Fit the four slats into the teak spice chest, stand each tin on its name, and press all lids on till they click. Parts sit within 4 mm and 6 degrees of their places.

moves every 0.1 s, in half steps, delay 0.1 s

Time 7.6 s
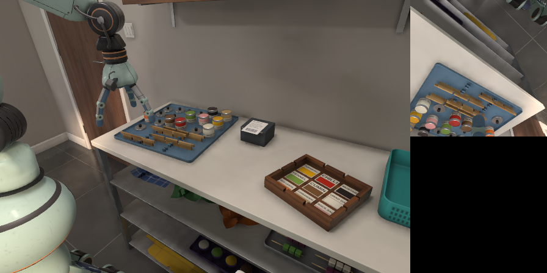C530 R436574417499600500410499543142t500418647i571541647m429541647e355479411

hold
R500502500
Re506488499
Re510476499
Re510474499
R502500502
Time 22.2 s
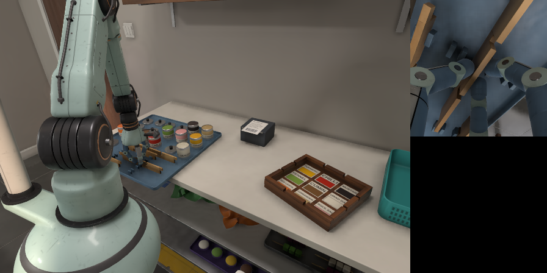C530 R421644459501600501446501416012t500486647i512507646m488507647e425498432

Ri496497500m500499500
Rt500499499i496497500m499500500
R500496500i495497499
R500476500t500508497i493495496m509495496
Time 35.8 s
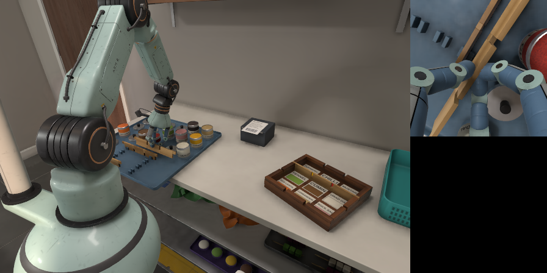C530 R434637478469594489552526581000t500488645i506504644m496503645e442506437

R551458473
R574464461500504498500
R587472454502506496500
R591480453502506496500
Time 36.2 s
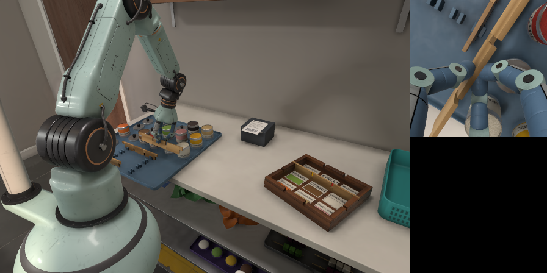C530 R445629473469595490553526581000t500488645i506504644m496503645e446501430

R593488451503506494500
R593492453503508494500
R593494451503508494500
R593496451503508494500
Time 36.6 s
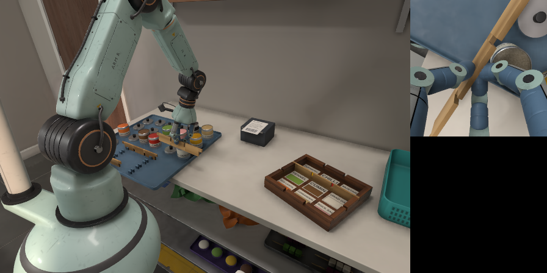C530 R465626463471596495558522579000t500488645i506504644m496503645e454497421

R595498451503508494500
R593500453503506494500
R593500453503506494500
R593500451503508494500
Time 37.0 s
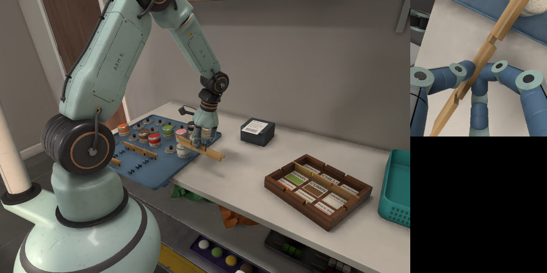C530 R486626452474597499563518576000t500488645i506504644m496503645e463497415

R591500451503508494500
R593500451503508494500
R593500453505508494500
R595500451505508494500
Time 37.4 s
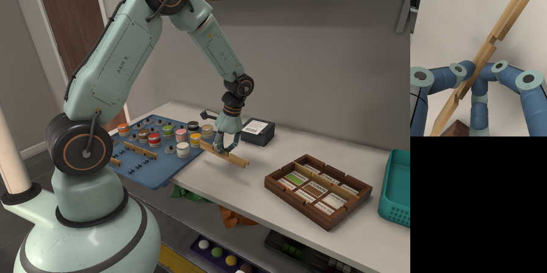C530 R506626441478597503568514572000t500488645i506504644m496503645e472499409

R593500451503508494500
R593500451503508494500
R593500453505508494500
R593502453504508496500
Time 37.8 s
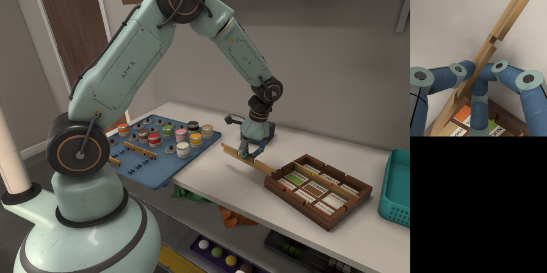C530 R527626431481598507573509568000t500488645i506504644m496503645e481503402

R593504451504508496500
R593504451505508494500
R593504451503506494500
R591508453502506496500
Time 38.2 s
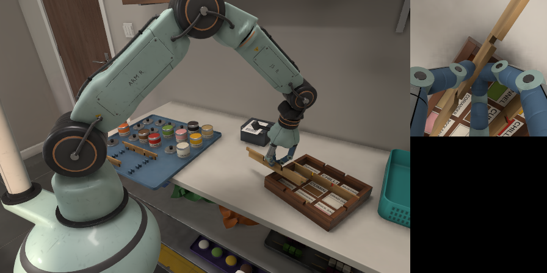C530 R548626420484598512577505564000t500488645i506504644m496503645e492511396

R589514455502506496500
R583518458502504496500
R561524468
R538526480
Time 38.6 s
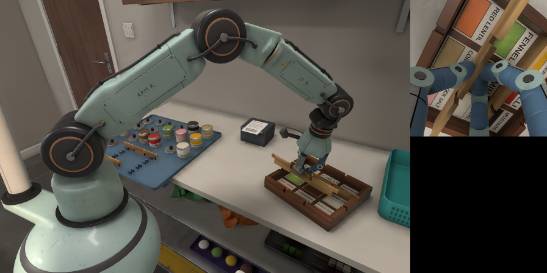C530 R568629410486598514579502561000t500488645i506504644m496503645e502523389

R517518492
R504506498
hold
hold
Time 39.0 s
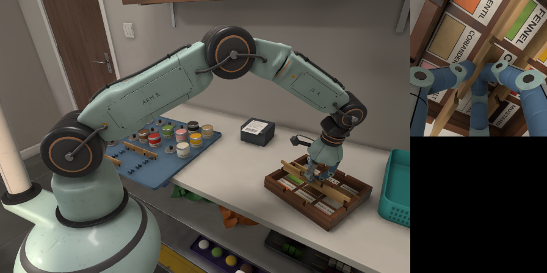C530 R573633408487598515579502561000t500488645i506504644m496503645e506529388

R500502502500502498500
R500504502
R500506502
R500510500
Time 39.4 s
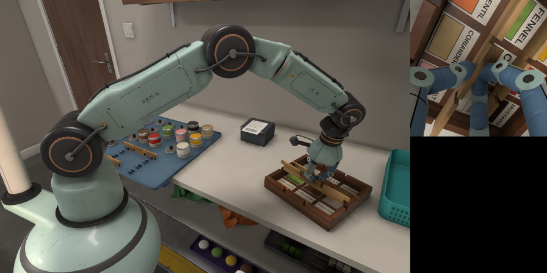C530 R573633408488598515580501560000t500488645i506504644m496503645e505528388

R500514500
R500516500
hold
hold
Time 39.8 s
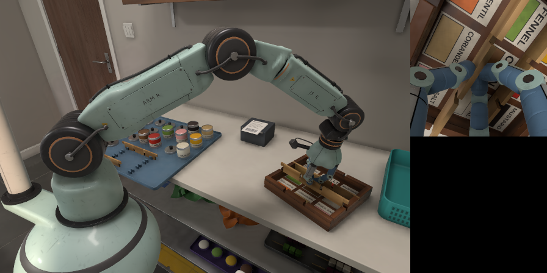C530 R573636408488598515580501560000t500488645i506504644m496503645e506530388

hold
R500510500
R500520500
R502516500
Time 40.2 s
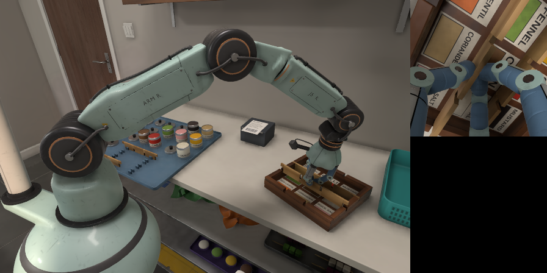C530 R573637408488598515580501560000t500488645i506504644m496503645e506530388

R504508502
hold
R500502500
R498500498
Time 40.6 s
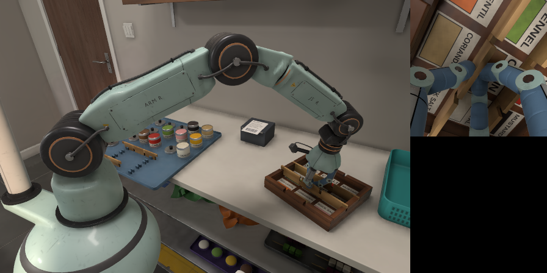C530 R573640408488598515580501560000t500488645i506504644m496503645e507532388

R494500495
hold
R498502498
R500504500
